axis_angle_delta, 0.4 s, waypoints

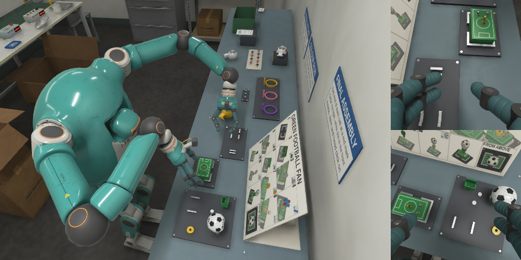R 459 -133 200, 48 10 -87, 32 -94 7, 99, tips 0 -59 145, 12 56 147, -12 57 146. L 517 168 107, 1 -58 -82, -100 -1 0, 37, tips 0 28 145, 12 -26 147, -12 -27 147. Base. Camera 619 -634 936, -20 67 -72, 97 23 -6

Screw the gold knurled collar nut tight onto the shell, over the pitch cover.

right position: 0.2 -9.0 -3.5; rotation: -0.24 0.47 0.85 33.6; gripper: 9.9; thumb: 0.0 0.0 0.0; index: 0.0 0.0 0.0; middle: 0.0 0.0 0.0
left position: 0.0 0.0 0.0; thumb: 0.0 0.0 0.0; index: 0.0 0.0 0.0; middle: 0.0 0.0 0.0
base: 0.0 0.0 0.0
